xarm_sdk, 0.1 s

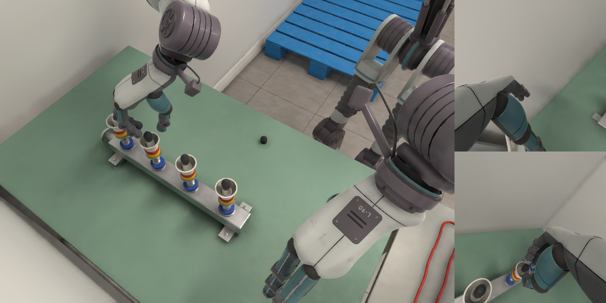R 748 -195 213, 0 0 -100, 82 -57 0, 31, tips 21 32 153, 33 83 155, 9 84 155. L 730 242 323, 0 0 -100, -100 0 0, 119, tips 21 13 152, 30 -130 154, 6 -130 154. Base. Camera 900 271 794, -35 -43 -83, -77 64 -2
right.set_servo_cartesian([747.9, -195.1, 213.3, 179.9, 0.0, 55.3])
right.set_gripper_position(224)
right.move_thumb(21.4, 31.8, 153.2)
right.move_index(33.3, 83.3, 154.5)
right.move_middle(9.1, 83.9, 154.8)
left.set_servo_cartesian([729.9, 242.1, 322.7, 180.0, 0.0, -90.0])
left.set_gripper_position(850)
left.move_thumb(21.4, 13.5, 151.9)
left.move_index(30.0, -129.6, 153.6)
left.move_middle(5.8, -130.1, 154.5)
base.move(0.0, 0.0, 0.0)

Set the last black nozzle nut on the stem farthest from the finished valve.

right.set_servo_cartesian([719.4, -187.0, 221.6, 179.9, 0.0, 59.8])
right.set_gripper_position(226)
right.move_thumb(21.6, 31.7, 153.1)
right.move_middle(8.9, 84.7, 154.7)
left.set_servo_cartesian([729.4, 241.9, 322.6, 180.0, 0.0, -90.0])
